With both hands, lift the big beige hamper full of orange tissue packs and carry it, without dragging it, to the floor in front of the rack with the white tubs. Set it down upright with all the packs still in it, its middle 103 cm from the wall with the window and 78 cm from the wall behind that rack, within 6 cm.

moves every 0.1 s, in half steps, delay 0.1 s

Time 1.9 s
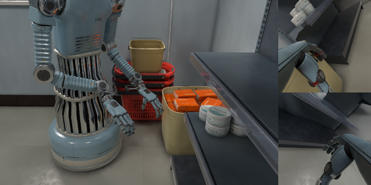C525 R480662489500600500571500429108t516523626i525655627m507655627r489656622l472656603e386586494 L520673551500600500429500571108t516477626i525345627m506345627r489344622l472344603e445577597

L500500500e467520425
L500500500e476516430
Le488508459
L500500500
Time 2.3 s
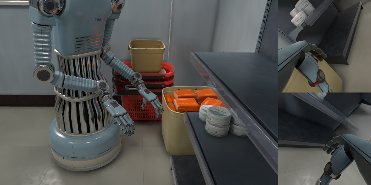C525 R480662489500600500571500429108t516523626i525655627m507655627r489656622l472656603e386586494 L520673551500600500429500571108t516477626i525345627m506345627r489344622l472344603e440580583

hold
hold
hold
Le507492532
Le518486562
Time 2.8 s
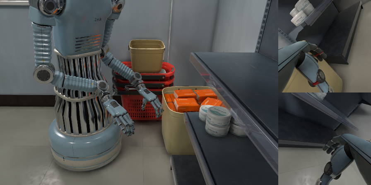C525 R480662489500600500571500429108t516523626i525655627m507655627r489656622l472656603e386586494 L520673551500600500429500571108t516477626i525345627m506345627r489344622l472344603e440580583

Le524484567
Le531484562
L500498500e535482559
Le536484550
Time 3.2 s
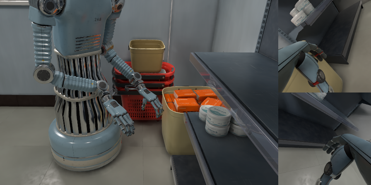C525 R480662489500600500571500429108t516523626i525655627m507655627r489656622l472656603e386586494 L520673551500600500429500570108t516477626i525345627m506345627r489344622l472344603e447576600

Le533486540
Le529488531
Le526492523
L500500500e519494518
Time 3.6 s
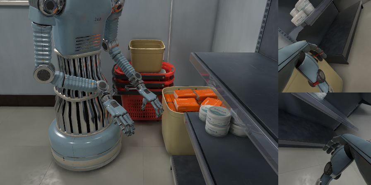C525 R480662489500600500571500429108t516523626i525655627m507655627r489656622l472656603e386586494 L520673551500600500429500570108t516477626i525345627m506345627r489344622l472344603e452574606

R500500500t500505500i500494500m500494500r500494500l500497503 L500496500t500495500i500506500m500506500r500506500l500503503e515494513
R505502504501496502500t500509502i500488500m500488500r500488500l501491503 L500484500500498500500t500491502i500512500m500512500r500512500l500509503e509488518
R512506509501490504500t500510501i500488500m500488500r500488500 L502466499497496500500t500490501i500512500m500512500r500512500e505480529
R519512515502482509500t500510500i500488500m500488500r500488500l500488500 L505438496496492498500t500490500i500512500m500512500r500512500l500511500e511464550
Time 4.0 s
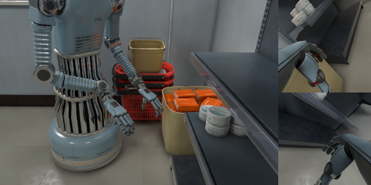C525 R480662490500600501572501430104t516528627i525648627m506648627r489649622l473651606e386586494 L520672551500600500429500570104t516472627i525352627m506352627r489351622l472349607e455572610

R527514522503476513500t500512500i500488500m500488500r500488500l499489499 L508414494494486499500t500488500i500512500m500512500r500512500l500511499e518450562
R532514525504474515500i500488500m500488500r500488500l499489499 L509400493494482499500i500512500m500512500r500512500l500511499
R534512527505472516500i500488500m500488500r500488500l500489499 L514398489493480498500i500512500m500512500r500512500l500511499
R532510525505470514500t500505499i500488500m500488500r500488500l500488500 L528400491492478499500t500495499i500512500m500512500r500512500l500512500
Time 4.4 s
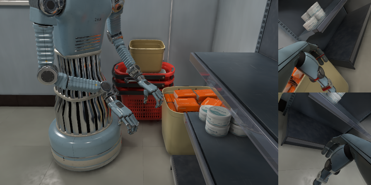C525 R487665495489599502583510445073t516541628i525630627m506630627r489631622l472634606e395587489 L522652550501600497421503561073t516459628i525370627m506370627r489369622l472366606e459559624

R532506525503468510500t500508500i500495500m500490500r500495500l500494500 L545404496492476499500t500492500i500505500m500510500r500505500l500506500
R534504527503468510500t500511500i500495500m500495500r500495500l500495500 L560412499490478497500t500489500i500505500m500505500r500505500l500505500e533472523
R535502526505468509500t500511500i500496500m500497500r500496500l500497500 L570416502490478497500t500489500i500504500m500503500r500504500l500503500e542476518
R535500526503468508500t500511499m500499500 L576422507492478496500t500489499m500501500l500503500e540482512
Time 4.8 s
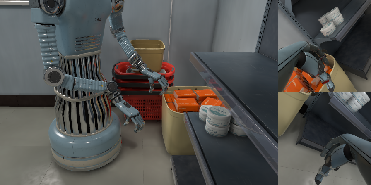C525 R494667501480598500592519467053t516551628i525620627m506619627r489621622l472623606e404586483 L532632548503600491411507546052t516449628i525380627m506381627r489379622l472376606e467553630

R532498525502468506500t500503500i500496500m500497500 L580430511492478496500t500497500i500504500m500503500e542484508
R532494525502468506500t500503500i500499500m500499500 L583436516492476496500t500497500i500501500m500501500
R533492523502468506500t500505500i500497500m500498500 L586444522492474499500t500495500i500503500m500502500
R533490523502468503500t500502499i500501500m500501500 L585456531490472497500t500498499i500499500m500499500
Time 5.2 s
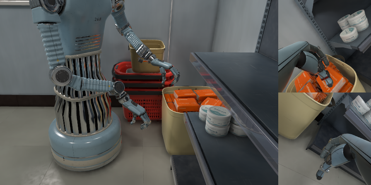C525 R500667505475597496596524488043t516557628i525617627m506617627r489619622l472622606e412585479 L548618551506599486406510531043t516443628i525383627m506383627r489381622l472378606e474550631

R534488524503468500500i500502500 L585470538489470496500i500498500
R536484523503466500500t500499500 L584478546489468496500t500501500e517516486
R536482523503466500500 L583482552490466497500e522514486
R534478521502468499500 L585484553490466497500e525518480
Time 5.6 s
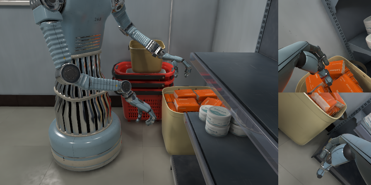C525 R507664510475596491596526513041t516561627i525618627m506618627r489619622l472622606e423581473 L567611558511597480401513508041t516439627i525382627m506382627r489381622l472378606e480551629

R536476520502468496500 L585486558489466496500e525518480
R536476520501468494500 L583490562491468495500e528516481
R538472519501468494500 L583492565492468496500
R539468518499468493500 L582492566490468497500
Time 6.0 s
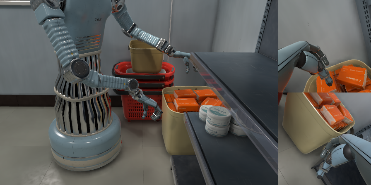C525 R516659515480597486590524537042t516560627i525618627m506618627r489619622l472622606e434575468 L586608570518595476403514482042t516440627i525382627m506382627r489381622l472378606e486554625

R541466516500468490500 L580492567490468497500
R541462516500470490500e556452487 L580494570492468496500e539510472
R542460515500470490500 L575498571492468496500e542508470
R544458514500470487500 L559500563490466497500e534516466
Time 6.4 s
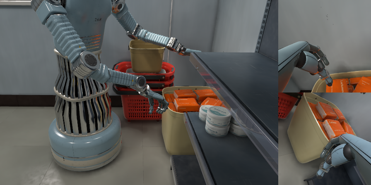C525 R525652518491598481580518558042t516560627i525618627m506618627r489619622l472622606e446566465 L605606585525593473410513459042t516440627i525382627m506382627r489381622l472378606e494556620

R545456516499470486500 L543502552489466496500e527522464
R547450514498472484500 L537502547491466495500e526520462
R550446512498474481500 L535506549490466497500
R550446509497474480500e536458505 L531508549490464497500
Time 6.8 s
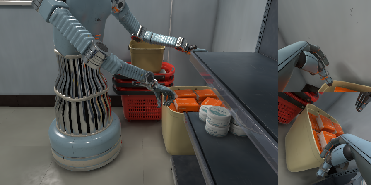C525 R538641522508598480564510576042t516560627i525618627m506618627r489619622l472622606e461551465 L617606599535590473426509434042t516440627i525382627m506382627r489381622l472378606e503560610

R552444508497474480500e523476507 L529508551490464497500
R555438508496476478500 L528508552490466497500
R557434509493478475500 L529506554490466497500
R558434506493480475500 L526508556490466497500
